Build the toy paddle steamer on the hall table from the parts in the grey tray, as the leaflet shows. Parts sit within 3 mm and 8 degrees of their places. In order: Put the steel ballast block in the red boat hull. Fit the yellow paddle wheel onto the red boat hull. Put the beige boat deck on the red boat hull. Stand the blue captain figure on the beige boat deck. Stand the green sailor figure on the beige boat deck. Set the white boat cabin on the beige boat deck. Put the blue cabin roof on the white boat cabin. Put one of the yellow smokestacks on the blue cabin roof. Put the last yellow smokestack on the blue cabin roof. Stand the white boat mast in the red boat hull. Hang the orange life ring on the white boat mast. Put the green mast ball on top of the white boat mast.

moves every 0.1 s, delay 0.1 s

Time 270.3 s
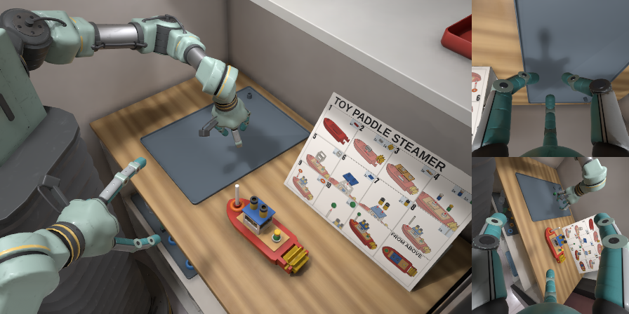C549 R452640347528553580595474483142t500418647i571541647m429541647e401647252 L500693446514596525404507526042t500529647i525485647m475485647e450639488

L497518559508480491500
L497517559507481492500
L496517559507481492500
L497516555507483493500
L497515547506485493500
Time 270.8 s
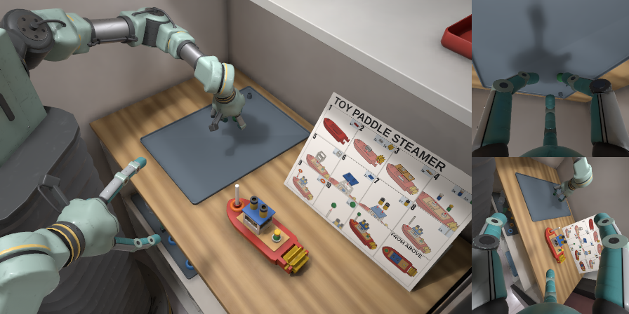C549 R452640347528553580595474483142t500418647i571541647m429541647e401647252 L499702476516590541402519496042t500529647i525485647m475485647e438637499

L498513534504490495500
L499511521502494497500
L500508511
L500505505
hold
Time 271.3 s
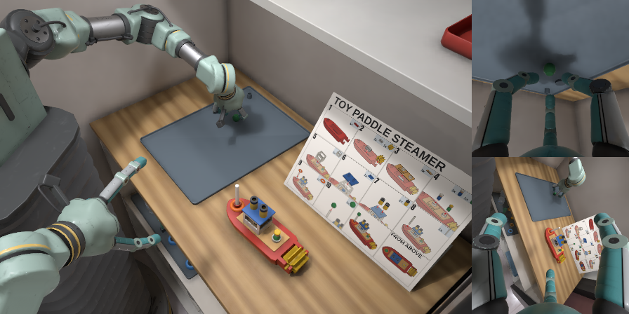C549 R452640347528553580595474483142t500418647i571541647m429541647e401647252 L499707488515587547404525485042t500529647i525485647m475485647e435638501

L499500500
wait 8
L499498498
hold
hold
hold
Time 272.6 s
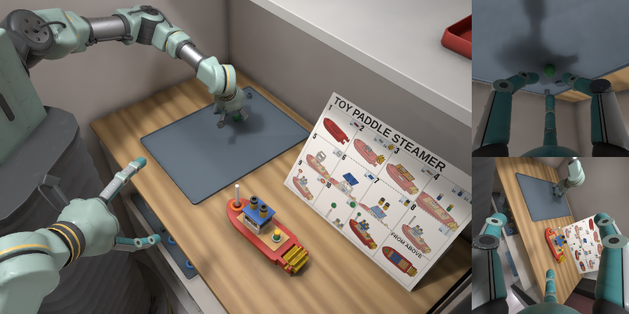C549 R452640347528553580595474483142t500418647i571541647m429541647e401647252 L499708488515587547404525485042t500529647i525485647m475485647e435638501

L500502502
L501507505
L502513508
L503516510
L503515509
L502510506t500496500i496502500m504503500
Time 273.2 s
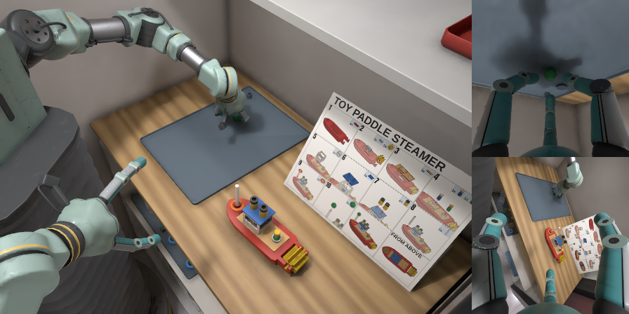C549 R452640347528553580595474483142t500418647i571541647m429541647e401647252 L500712490515587547404525485042t500529647i525485647m475485647e435640500

L500505502t500495500i496503500m505503500
L498501499t500495500i496503500
L498500497t500495500i496503500m504502500
L498499496t500497499i496502498m504503498
Lt500498500i497501500m502501500
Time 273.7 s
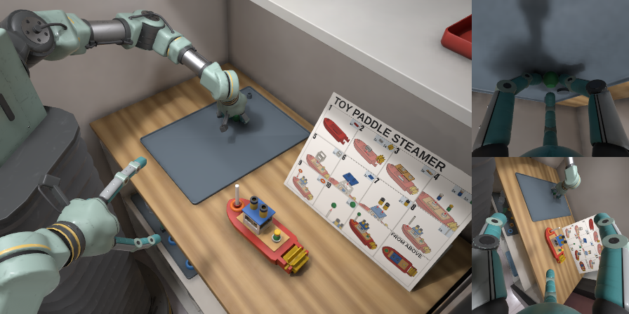C549 R452640347528553580595474483142t500418647i571541647m429541647e401647252 L501716492515587547404525485030t500523647i520489647m480488647e435641499

Lt500497499i496502499m504502499
Lt500494498i494504498m507504498
hold
Li494505497
hold
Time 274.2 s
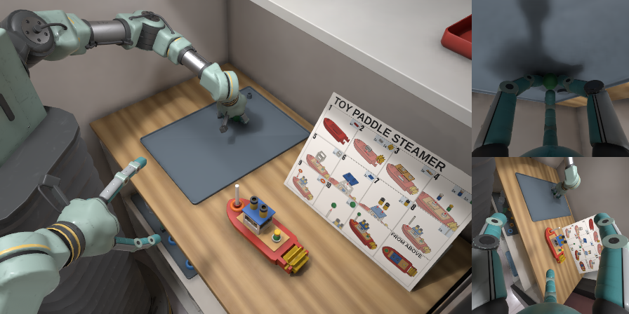C549 R452640347528553580595474483142t500418647i571541647m429541647e401647252 L501716491515587547404525485021t500520646i517488646m487493645e435641499

hold
L499497500t500495499i495506498
L499494500
L499490500
L499484499
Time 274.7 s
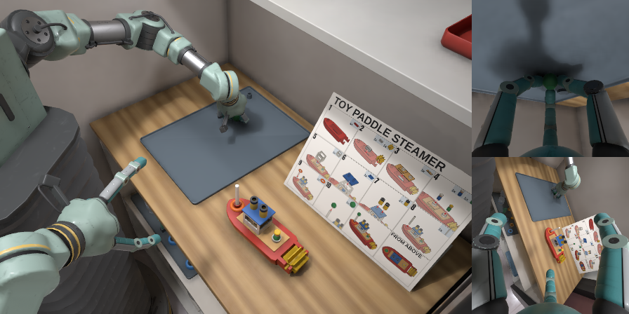C549 R452640347528553580595474483142t500418647i571541647m429541647e401647252 L501715491515587547404525485020t500520647i517489646m488493644e435641499

L498484499
L499488499
L498494500t500495498i496507497
hold
hold
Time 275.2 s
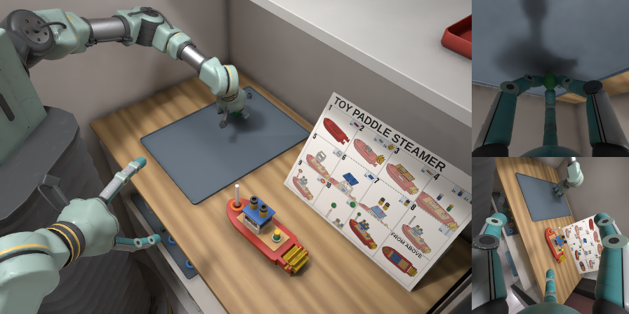C549 R452640347528553580595474483142t500418647i571541647m429541647e401647252 L501711491515587547404525485020t500520647i517489646m488493644e435639500

hold
L499492497
L499485493501502500500
L499480478501508500500
L499480462501515500500
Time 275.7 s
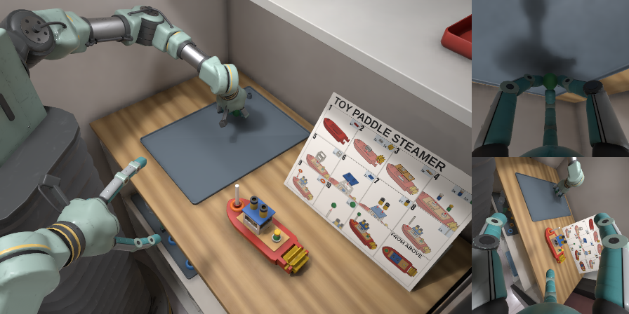C549 R452640347528553580595474483142t500418647i571541647m429541647e401647252 L501709491515587547404525485020t500520647i517489646m488493644e435638501

L499481449500520501500
L500482444500521501500
L500482443500522501500
L499483443501522501500
L499483443501523500500
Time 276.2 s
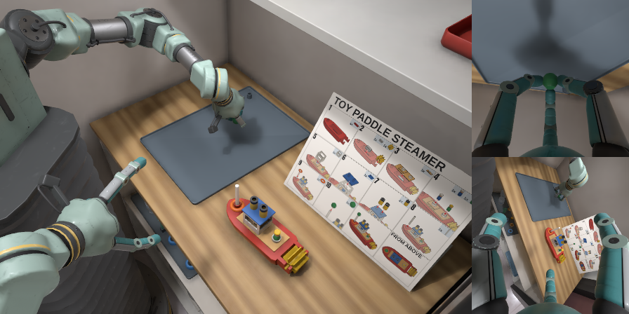C549 R452640347528553580595474483142t500418647i571541647m429541647e401647252 L501701468528587541404524515020t500520647i517489646m488493644e440640496

L500483443500522500500
L500483443500522501500
L500483442500522501500
L500483443501522501500
L500483443500522501500
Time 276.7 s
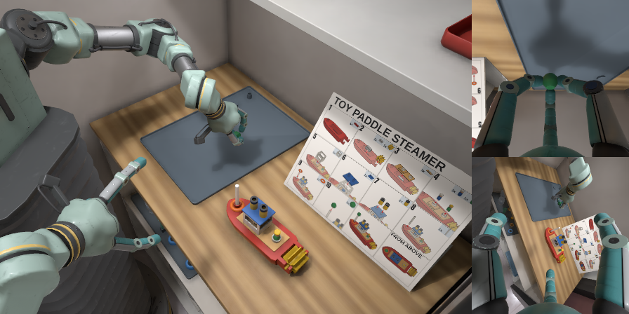C549 R452640347528553580595474483142t500418647i571541647m429541647e401647252 L502694443540587530414523546020t500520647i517489646m489493644e448644487

L500483443500522501500i497507498
L500483443500523501500
L500482443500523500500
L499483444500523500500e519507467
L500483444500522500500e519507464
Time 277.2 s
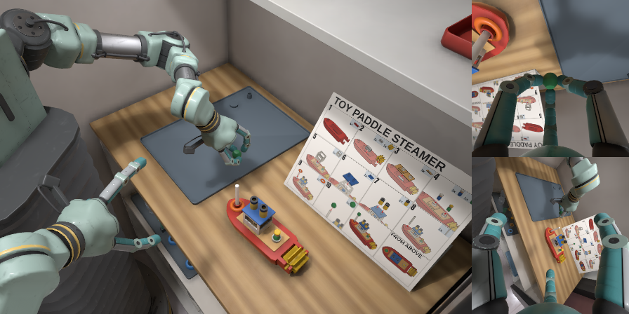C549 R452640347528553580595474483142t500418647i571541647m429541647e401647252 L502688420546587518432522570020t500520647i518490647m489493644e456645477

L500484446500521501500e518506463
L500487453500518501500
L500492463500515500500
L499499477500510500500
L499504488i495506497
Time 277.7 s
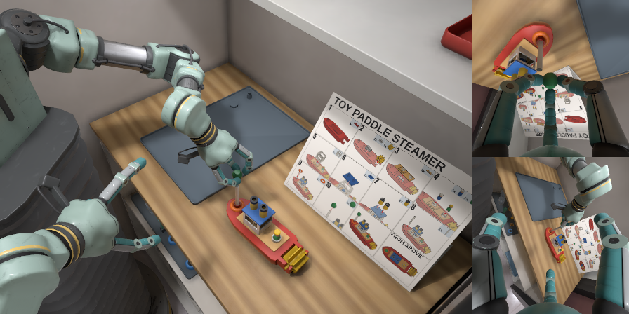C549 R452640346528553580595474483142t500418647i571541647m429541647e401647252 L502682398548588504455521587020t500520647i518490647m488493644e463647463

L498505496
hold
L499501501
L499500501
hold
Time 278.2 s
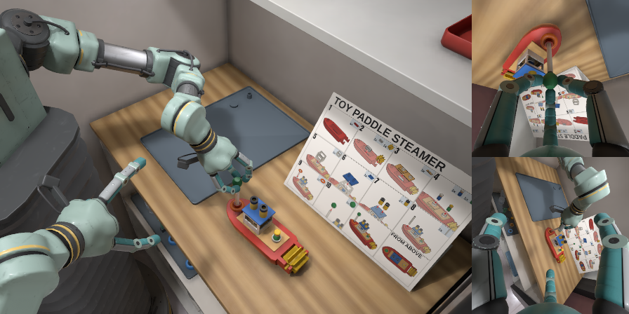C549 R451640347528553580595474483142t500418647i571541647m429541647e401647252 L502684395548588502459521589020t500520647i518490647m489493644e462649461

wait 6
L499499501
hold
hold
hold
L498499501499500499500
L498500501498500499500
L498502501497500499500
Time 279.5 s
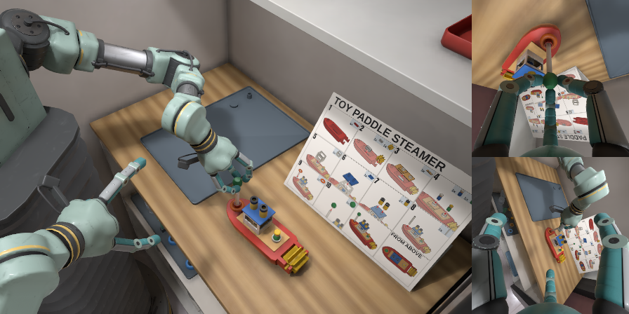C549 R452640347528553580595474483142t500418647i571541647m429541647e401647252 L502684395549587501459522589020t500520647i518490647m489493644e462650462

L498504501497500499500
L498506500
L498506500
L499505500
L499503500
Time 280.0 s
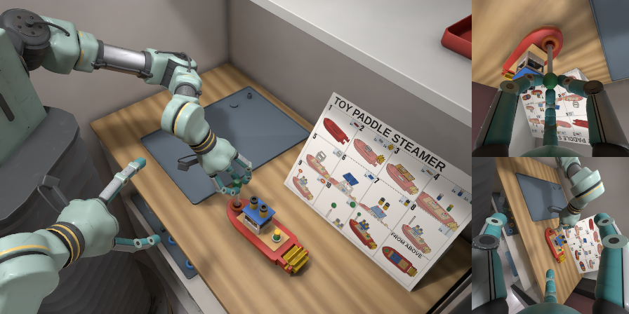C549 R451640347528553580595474483142t500418647i571541647m429541647e401647252 L502687395549587498460525588020t500520647i518490647m489493644e460652463

L499501500
hold
hold
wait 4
L500499501t500498499i498503499
Lt500501500i500501500
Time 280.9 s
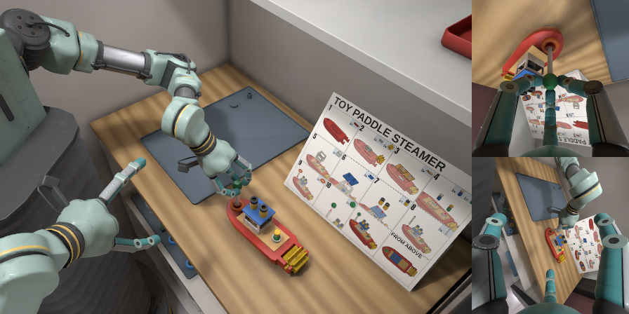C549 R452640347528553580595474483142t500418647i571541647m429541647e401647252 L502688395549587498460525588020t500520646i518489646m489493644e459653463

L502498501t500502500i501499500m499499500
L502497500t500503500i503499500m497498500
L501495500t500503500i504498500m496498500
L500492500t500506500i506497500m491495501
L499483500i504498500m491495502
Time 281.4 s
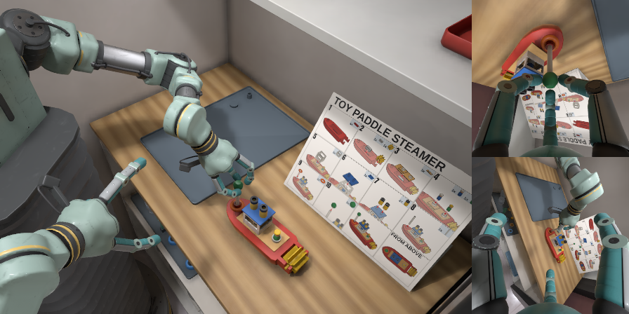C549 R452640347528553580595474483142t500418647i571541647m429541647e401647252 L503687395549587498460525588027t500524647i521487646m486492644e460652463

L497474499i503499500m492495502
L491467495m495497502
L483466489m497498501
L470470480
L460473472
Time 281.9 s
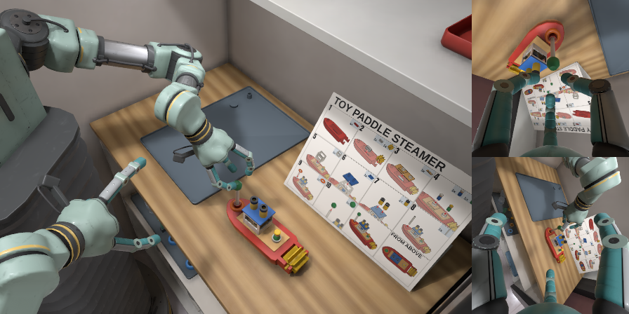C549 R452640347528553580595474483142t500418647i571541647m429541647e401647252 L500676393550587498460525588039t500528647i524486646m477486646e464645462

L454476468
L455478470e527450463
L464484477e520457467
L474489485
L486494493
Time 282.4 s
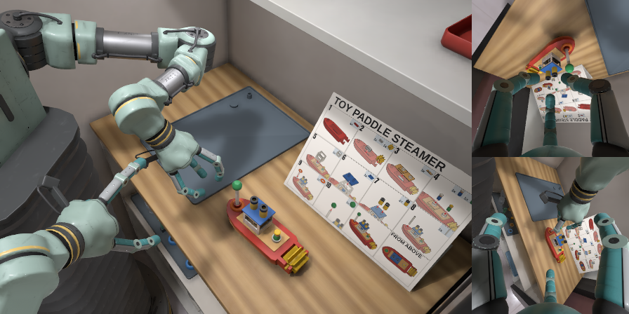C549 R451640346528553580595474483142t500418647i571541647m429541647e401647252 L483667381550586499460525588040t500528647i524486646m476486647e475626448

L493496498
hold
hold
hold
L499499500
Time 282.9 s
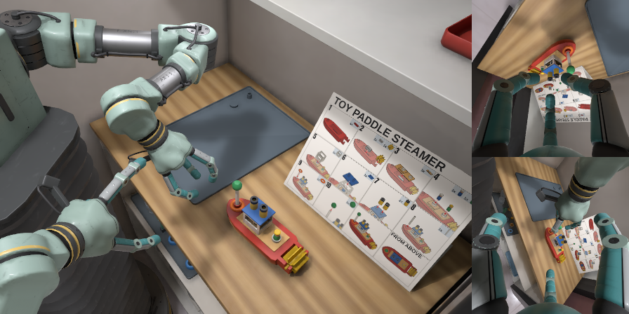C549 R452640347528553580595474483142t500418647i571541647m429541647e401647252 L480666380550587498460525588040t500528647i524486646m476486647e477622445

hold
hold
hold
hold
hold
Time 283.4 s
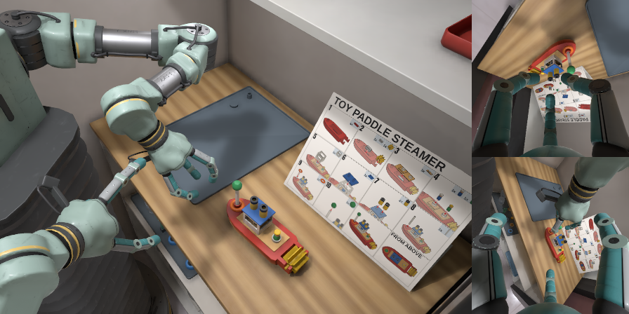C549 R451640346528553580595474483142t500418647i571541647m429541647e401647252 L480666380549587499460525588040t500528647i524486646m476486647e477622445

hold
hold
hold
hold
hold
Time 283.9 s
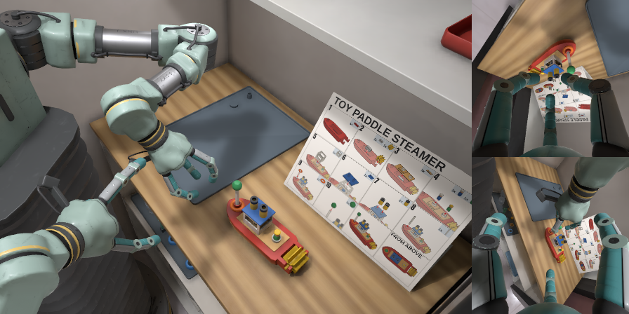C549 R452640346528553580595474483142t500418647i571541647m429541647e401647252 L480666380549587499460525588040t500528647i524486646m476486647e477622445

done
